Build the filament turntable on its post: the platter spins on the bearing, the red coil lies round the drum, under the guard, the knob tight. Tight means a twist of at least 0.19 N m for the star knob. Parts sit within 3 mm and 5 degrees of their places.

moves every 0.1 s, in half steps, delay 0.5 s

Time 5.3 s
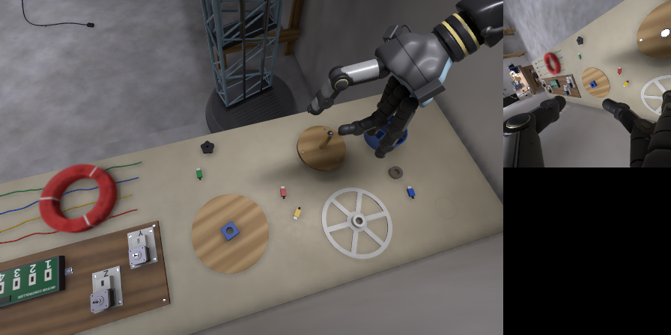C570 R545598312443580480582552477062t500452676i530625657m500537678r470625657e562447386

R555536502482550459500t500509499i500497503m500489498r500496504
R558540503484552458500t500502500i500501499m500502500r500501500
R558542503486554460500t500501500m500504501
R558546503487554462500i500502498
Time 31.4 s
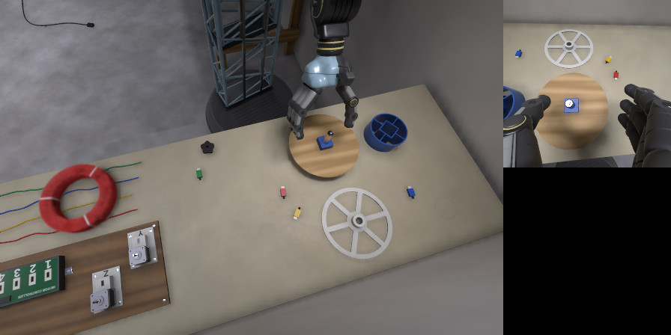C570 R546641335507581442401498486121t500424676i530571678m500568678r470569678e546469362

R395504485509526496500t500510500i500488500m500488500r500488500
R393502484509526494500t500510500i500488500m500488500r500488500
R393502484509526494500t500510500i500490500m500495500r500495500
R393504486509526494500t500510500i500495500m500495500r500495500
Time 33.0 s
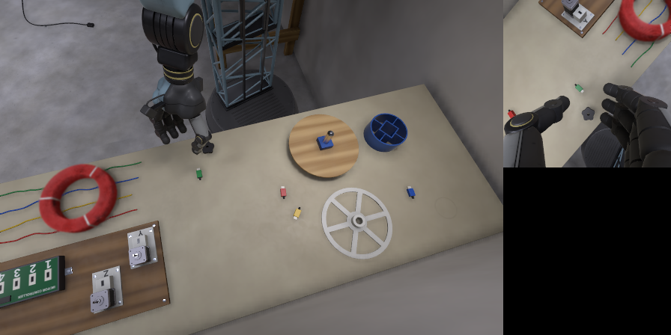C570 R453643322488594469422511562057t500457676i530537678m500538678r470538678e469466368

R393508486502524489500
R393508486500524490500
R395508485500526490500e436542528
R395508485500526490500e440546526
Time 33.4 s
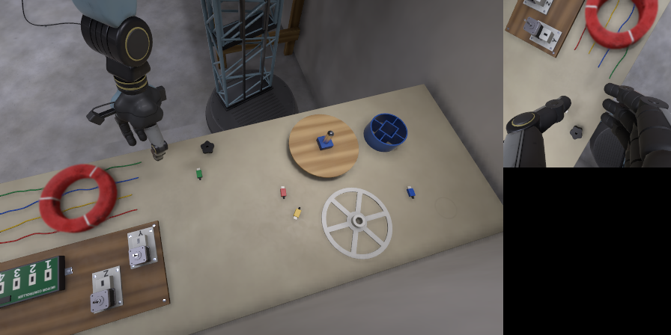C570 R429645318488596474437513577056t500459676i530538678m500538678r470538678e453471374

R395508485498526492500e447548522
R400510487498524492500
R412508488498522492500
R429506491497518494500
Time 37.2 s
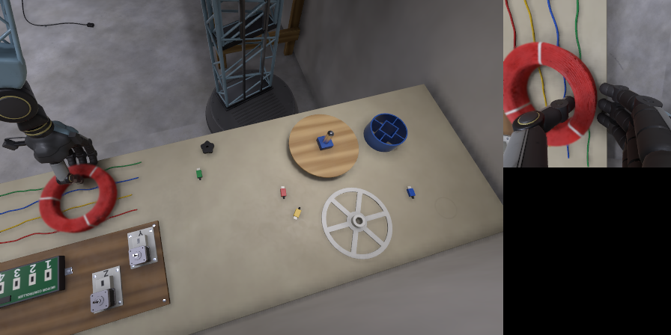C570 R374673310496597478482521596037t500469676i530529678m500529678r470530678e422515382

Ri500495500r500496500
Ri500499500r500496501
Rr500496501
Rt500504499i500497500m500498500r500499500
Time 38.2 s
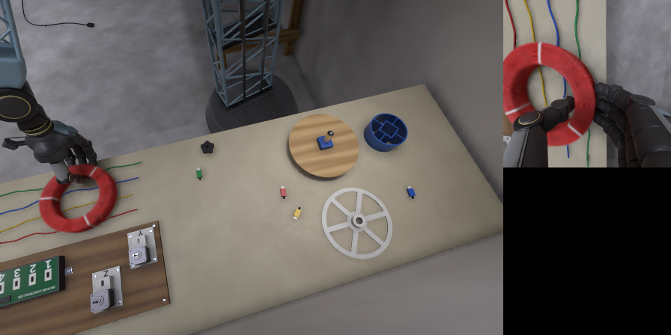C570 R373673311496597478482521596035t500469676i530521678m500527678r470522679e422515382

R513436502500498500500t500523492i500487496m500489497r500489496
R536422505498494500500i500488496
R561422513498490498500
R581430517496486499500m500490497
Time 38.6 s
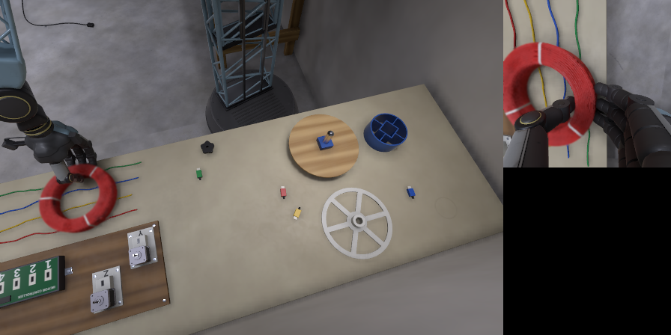C570 R373671310496598478482521596032t500470676i530520678m500525678r470522678e422513382

R593444519496484499500
R601454519498482498500
R604460521498482498500e516438519
R606464520497482496500e516444519
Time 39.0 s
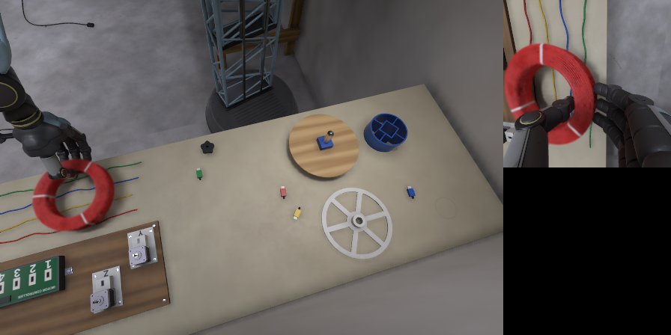C570 R379658312496598479479520596031t500470676i530519678m500524677r470521677e426496383

R604468523497482496500e517452515
R606474521497480496500
R608478520497480496500
R608480522497482496500
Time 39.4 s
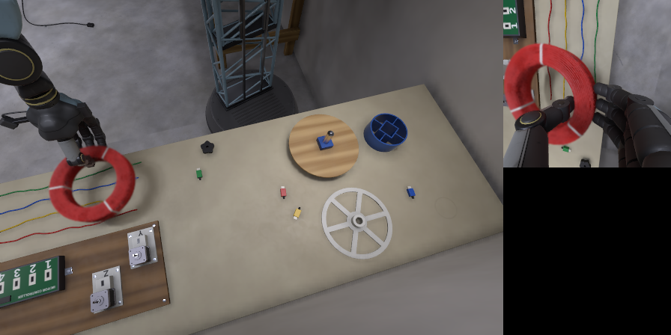C570 R399647316498597478468521592031t500470676i530519678m500524677r470521677e432480385

R610482522498482498500
R610484522498480498500
R610488520497480496500
R608490520497482496500
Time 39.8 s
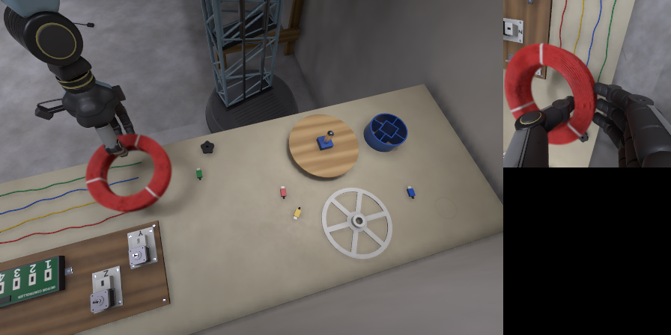C570 R422641321502597477455522587031t500470676i530519678m500524677r470521677e439469386

R606492522497482496500
R610492522497480494500
R610494522497480494500
R608496522497482496500
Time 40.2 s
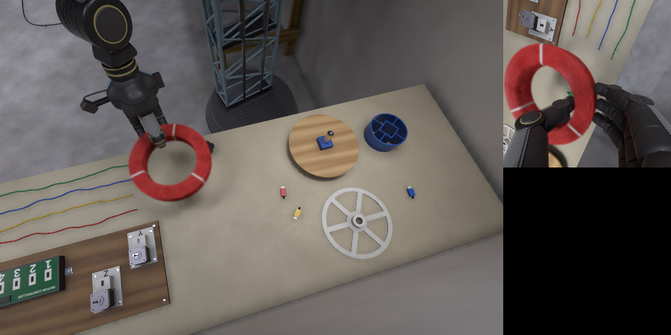C570 R447638325505597477443522579031t500470676i530519678m500524677r470521677e448462383

R608498522497482496500
R610498522497480496500
R608498522497480494500e556498473
R608498520497482494500e562502472
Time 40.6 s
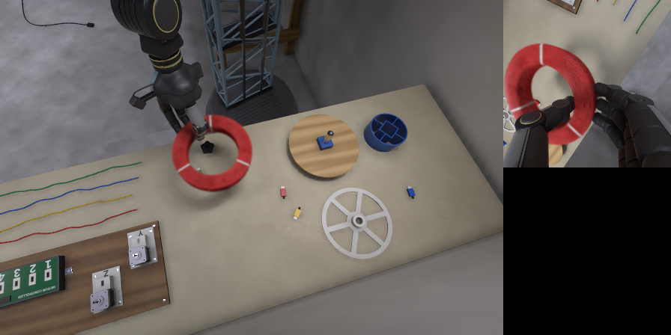C570 R470637330510597477433523570031t500470676i530519678m500524677r470521677e457459379

R618500522497480494500e564504471
R617502525497480496500e562508474
R606502520497482496500e559508477
R597502520499484496500e555510479
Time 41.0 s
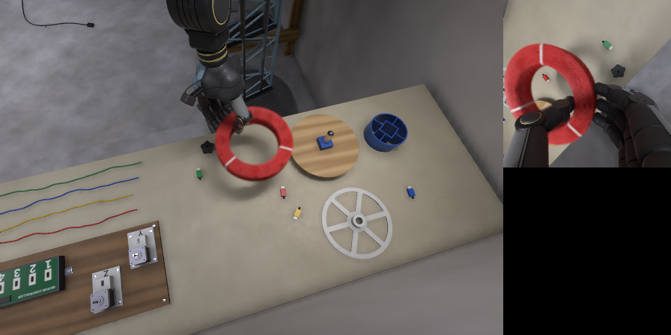C570 R494637335514597478424524560031t500470676i530519678m500524677r470521677e469458373

R589502518499484496500e548510483
R574502516499486496500e540510488
R560500513497490496500e531510492
R540500509497492496500e513508493
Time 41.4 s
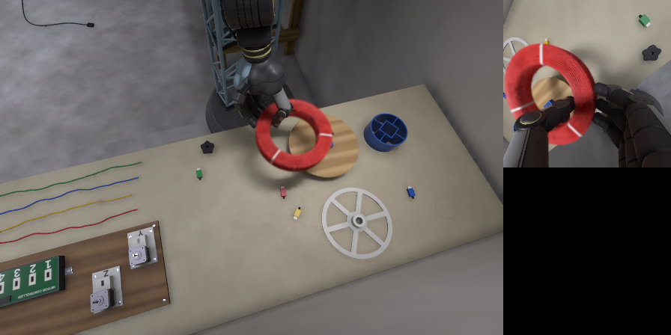C570 R518638340518596480416526548031t500470676i530519678m500524677r470521677e487458367

R525498505e499506496
R513498504499498496500e494506499
R507498503t500524491m500491498e488504500
Re482504499
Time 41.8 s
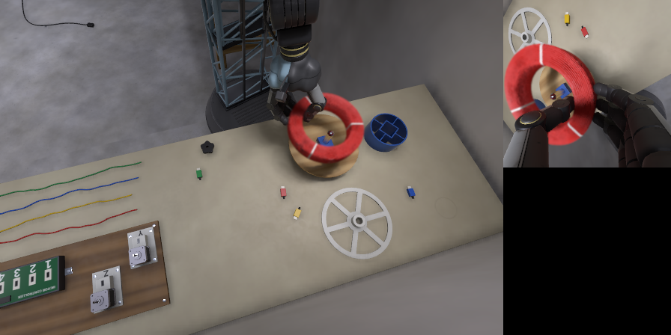C570 R536639343521596482412526539031t500470676i530519678m500524677r470521677e500459363

Re482504499
Re482502501
Re486502503
Re484502501
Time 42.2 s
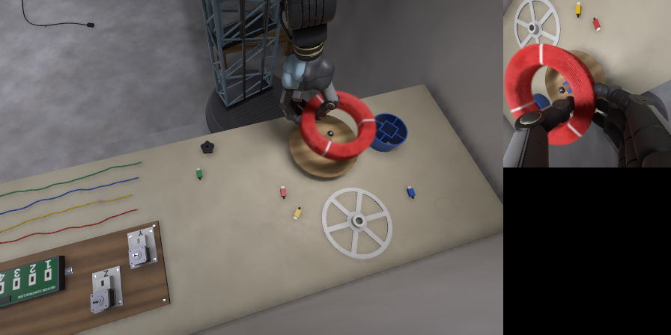C570 R541639344522596482411527536031t500470676i530519678m500524677r470521677e503460363

Re482502501
Re484502501
Re484502501
Re484502501
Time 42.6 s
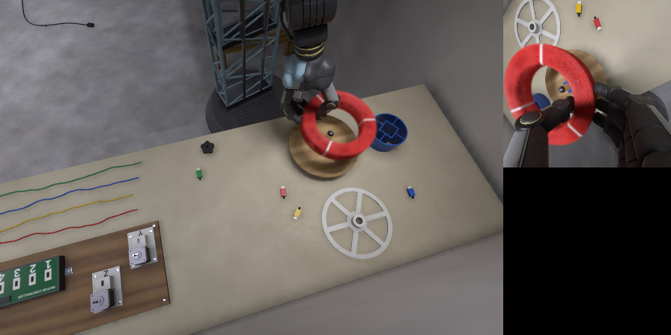C570 R542640344522596482411527536031t500470676i530519678m500525678r470521677e503460363

Re484502501
Re482504501
R498504500e479512496
R498512498499500496500e476520490
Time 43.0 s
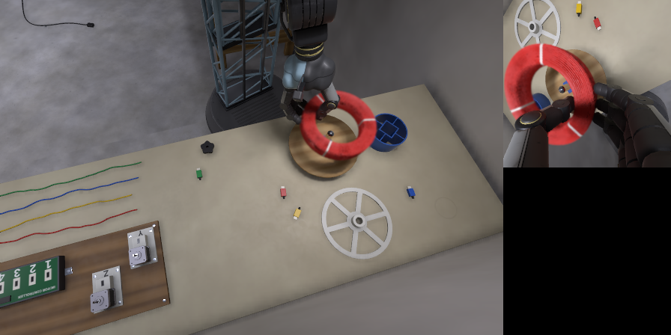C570 R542639344522596482411527536031t500470676i530519678m500525678r470521677e503460363

R498518498e473526489
R498520498e475528488
R498528500497500496500e481536483
R500538500e481546477
R500548502e481556473
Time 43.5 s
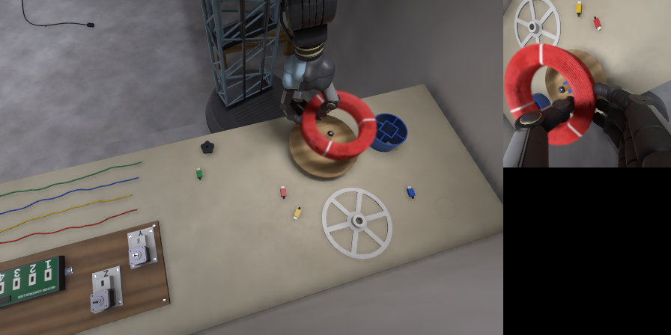C570 R541641345522596482411527536031t500470676i530519678m500525678r470521677e502462361

R500552500e483558473
R498548500e485556476
R498542502e486548480
R500530500e485538487
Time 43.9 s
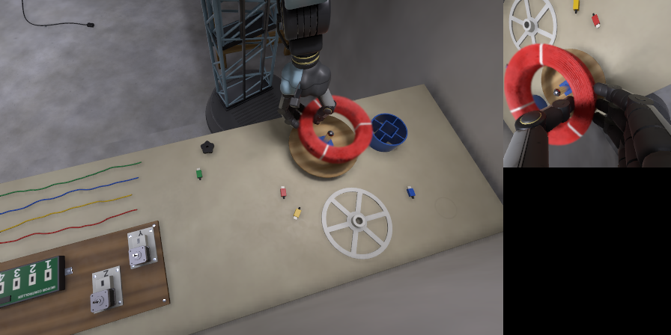C570 R541647344522596482411528536031t500470676i530519678m500525678r470521677e500469357

R500520502e482526491
R498512502e483520495
R498510500e485516497
R500506500e485512499
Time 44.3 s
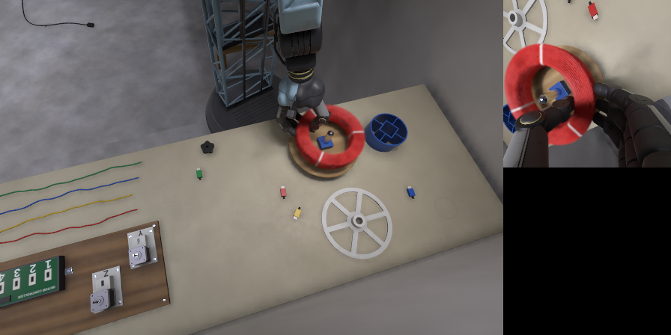C570 R541658344523596482411528536031t500470676i530519678m500525678r470521677e500480352

Re486506501
Re486502501
Re486502501
Re484502501
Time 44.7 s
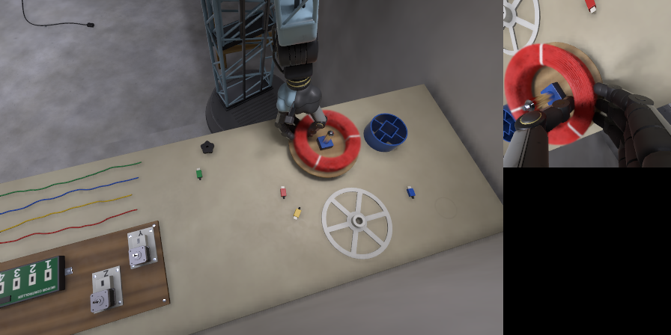C570 R541663344523596482411528536031t500470676i530519678m500525678r470521677e500485350

Re488502502
R500500500500500500500t500519493i500492497m500493498r500492498e488502500
Rt500506498i500497499m500498499r500497499
Rt500499500i500501500m500501500r500501500
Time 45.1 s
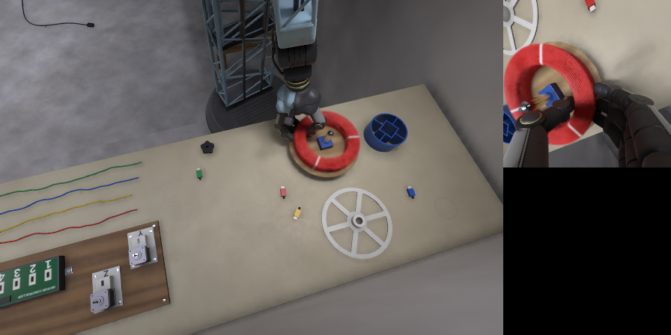C570 R541664344523596482411528536031t500470676i530519678m500525678r470521677e500485350

hold
Rt500499500i500501500m500501500r500501500
Ri500501500m500501500r500501500
Rt500498500i500503500m500503500r500503500
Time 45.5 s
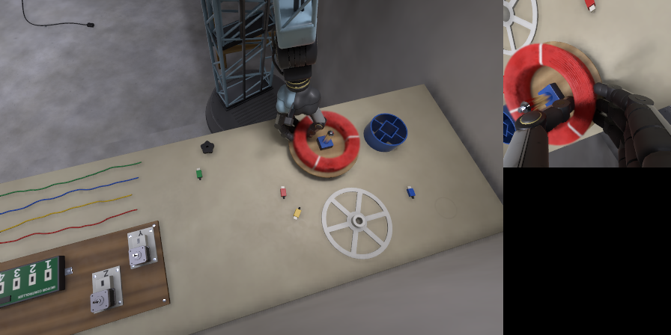C570 R541664344522596482411527536031t500470676i530519678m500525678r470521677e499485350

Rt500494499i500509500m500507500r500510500
Rt500490499i500515500m500510500r500513500
Rt500493499m500507500
Rt500497500i500508500r500509501
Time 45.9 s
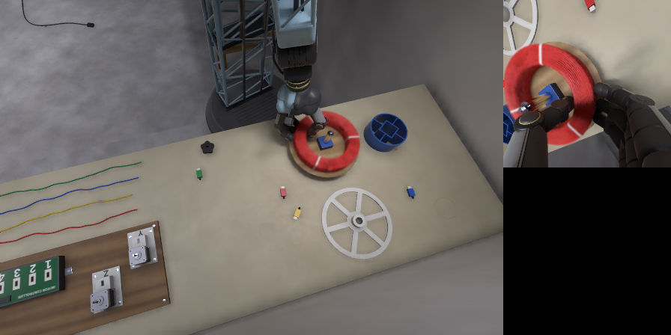C570 R541664344522596482411528536035t500467677i530521678m500526678r470523678e498486350

Rt500501500
R500496500t500502500r500501500
R500482500t500502500r500499500
R500464500
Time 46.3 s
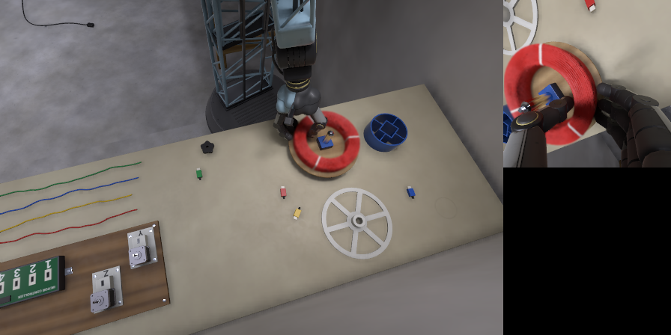C570 R541664344523596482411528536049t500461676i530531678m500534678r470531677e498486350

R500438500
R504422501500498500500
R525426503497486505500
R547440503493474507500
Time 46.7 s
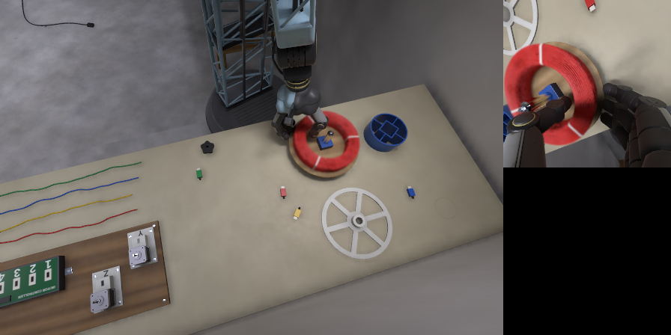C570 R541663344523596482411528536052t500461676i530536678m500535678r470537678e498484351

R562460502492468510500
R562476504490466510500
R562484503489464508500
R562488502489464508500e589486518
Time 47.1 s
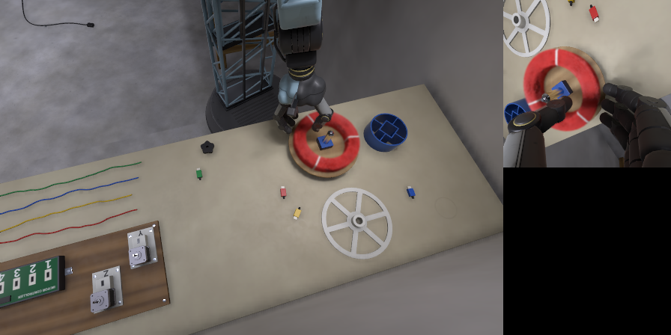C570 R542650344523596481410528534051t500461676i530536678m500536678r470536678e501469357

R562492504487466507500e589490518
R564494504487466507500
R562498504487466505500
R560500505486466503500
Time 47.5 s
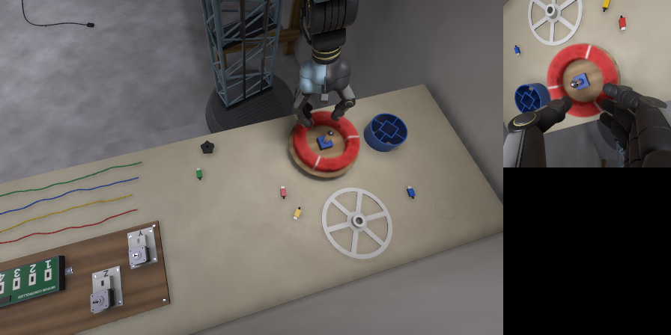C570 R554642345521596480403523509051t500461676i530536678m500536678r470536678e520461361

R560502505486466503500
R560504505486466503500
R560506505484464501500
R560508503485464499500
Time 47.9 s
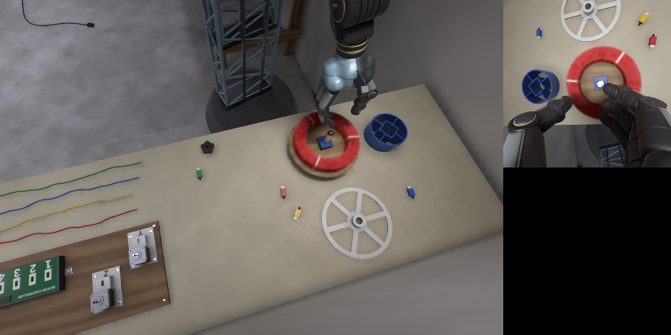C570 R568640346522595477403518481051t500461676i530536678m500536678r470536678e538460365

R560510503485466499500
R560510503485466499500
R560510505485466497500e535522501
R560510505487466494500e530524498
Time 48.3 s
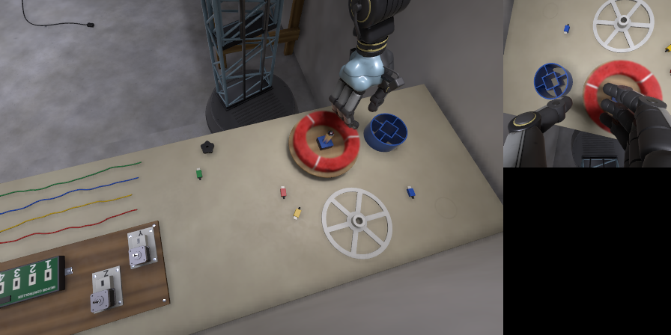C570 R582641347527592473412513455051t500461676i530536678m500536678r470536678e549462367

R558512503487466494500e523526494
R555512502489468494500e512526490
R549512503491472494500
R539508503491476494500
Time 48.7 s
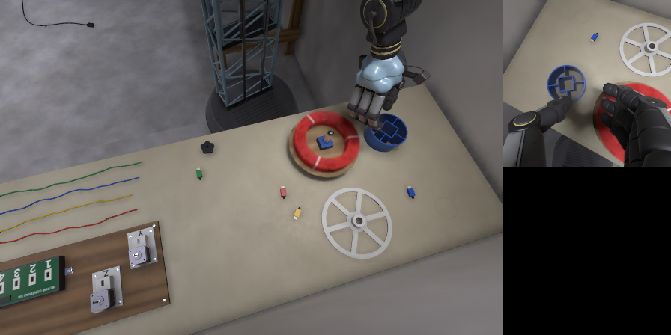C570 R595643347535589471427507432051t500461676i530536678m500536678r470536678e558467367

R527506501493484495500
R516504501497490496500
R508502500
R504500499500498500500
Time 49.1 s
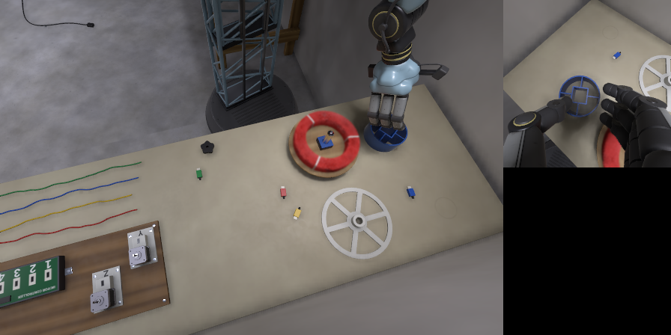C570 R608645348546585474447502416051t500461676i530536678m500536678r470536678e562472366

hold
hold
hold
hold
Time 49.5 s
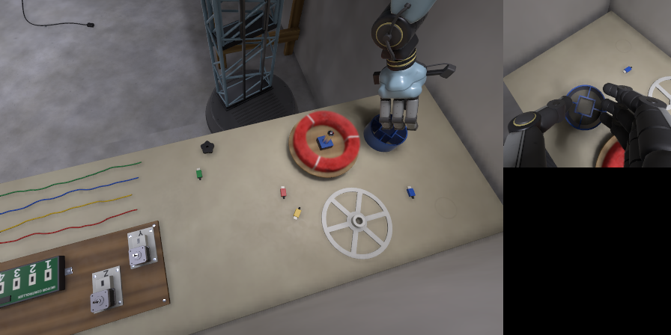C570 R613647349551583476457500410051t500461676i530536678m500536678r470536678e562475365

hold
hold
Rt500498501i500505501m500503501r500505501
Rt500484505i500521503m500516504r500523503
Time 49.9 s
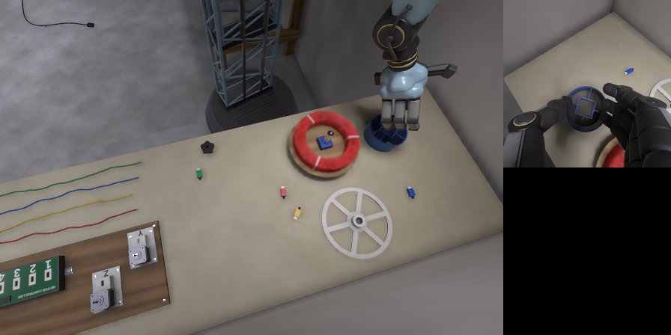C570 R614647349551583476457500410051t500461676i530536678m500536678r470536678e562475365

Rt500465505i500551500m500536504r500555499
Rt500452500i500569489m500542501r500572486
Rt500459496i500560482m500539496r500564477
Rt500475495i500535483m500524496r500533484
Rt500488496i500517489r500516489
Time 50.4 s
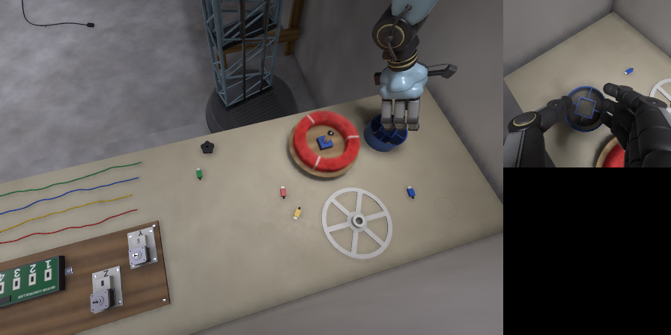C570 R614646349551583476457500410058t500458677i530542680m500540679r470542679e562475365

Rt500494498i500513490r500508493
Rr500506495
R500506502t500501499m500497500
R498518502t500507500m500493500
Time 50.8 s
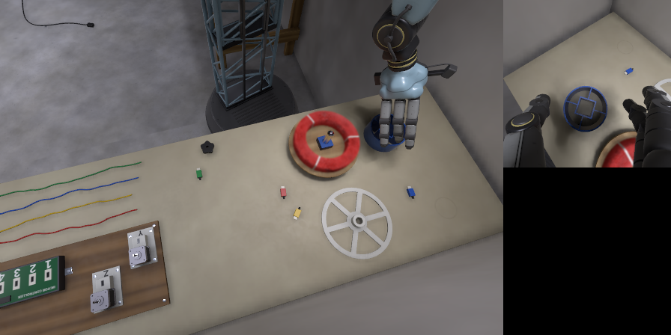C570 R614646349551583476457500410150t500413678i530612667m500586679r470616664e562475365

R496526503t500510500m500491500
R496532503m500496500
R498532502t500502501i500499501m500496501r500498501
R498532500t500498499i500500499m500501499r500499500
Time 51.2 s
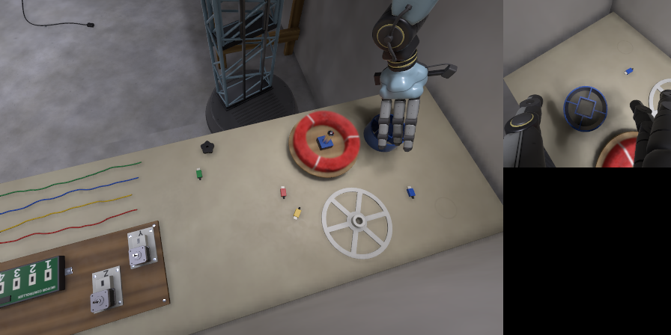C570 R614647349551583476457500410152t500408676i530624658m500590679r470625657e562475365

R496534503t500501499m500497499r500500499
R496534503t500503499
R496534503t500504500m500497500
R498532500i500504496m500496501r500501500e515532495
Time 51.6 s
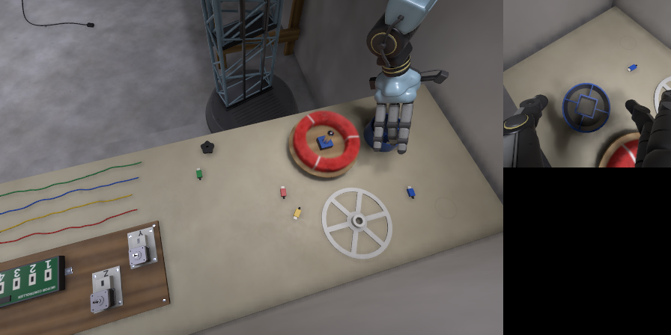C570 R613653349551583476457500410142t500417677i530624657m500582679r470624657e564481362

R498530500t500499500i500505495m500499500
R500524502t500499500m500499500
R500516502t500503501i500504496m500494501r500496503
R500506500t500501500i500506495m500501500r500499500
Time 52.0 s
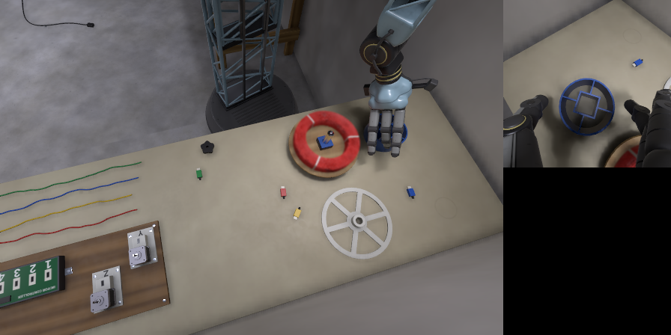C570 R613661350551583476457500410137t500418676i530619662m500579678r470624657e565489360

Rt500504501i500505496m500496501r500499501
Rt500501499m500503499r500502498
Ri500503497
Rt500505501m500494501r500502498
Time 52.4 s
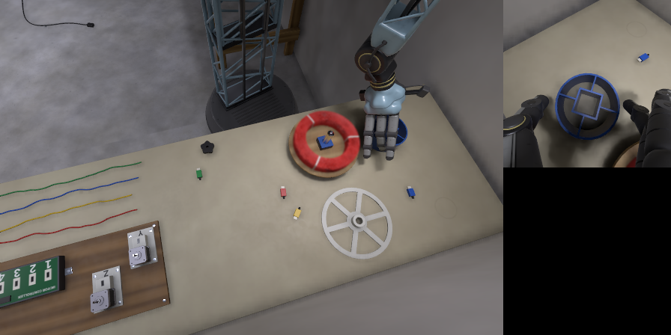C570 R613666350551583476457500410135t500418676i530619662m500576679r470624657e567494359

Rt500508502i500502498m500494501r500501499
Rt500508502i500502498
Rt500508502m500494501
Rt500508502m500494501
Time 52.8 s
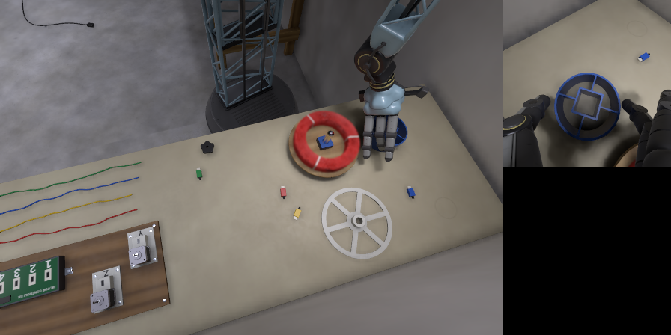C570 R613666350551583476457500410132t500421676i530624658m500576679r470624658e567494359

Rt500507501m500494501
Rt500508502m500494501
Rt500508502
Rt500508501
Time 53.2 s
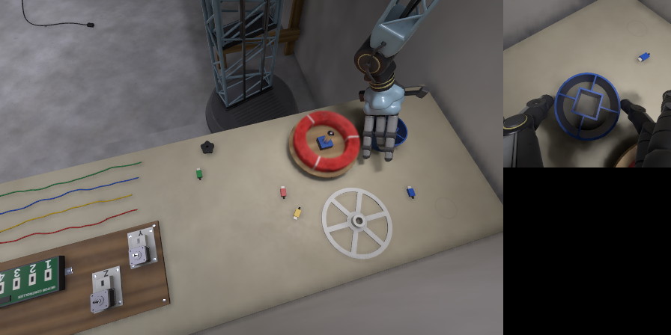C570 R613666350551583476457500410119t500428678i530625656m500570680r470625657e567494359

Rt500508501
hold
Rt500508501
hold
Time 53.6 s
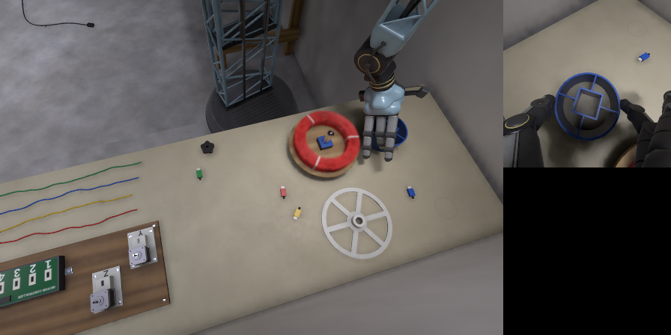C570 R613666350551583476457500410115t500431679i530626656m500570680r470625657e567494359

R500494500
R500482500
R500464500
R498448498
R489434498500502502500
R477420494500508500500
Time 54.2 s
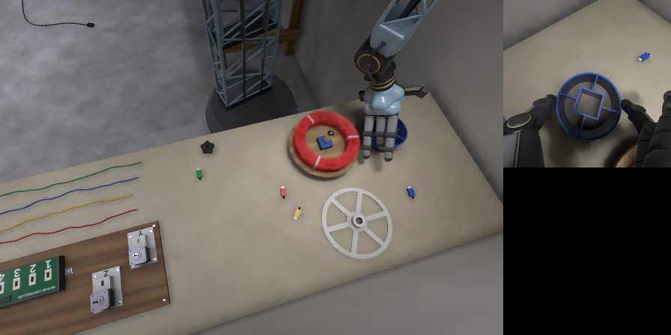C570 R613666350551583476457500410115t500433680i530626656m500572680r470625657e567494359

R458414492500514500500e466416527
R437420488500520500500e463420528
R423432482500526500500e457432522
R413448480500528500500e454446515
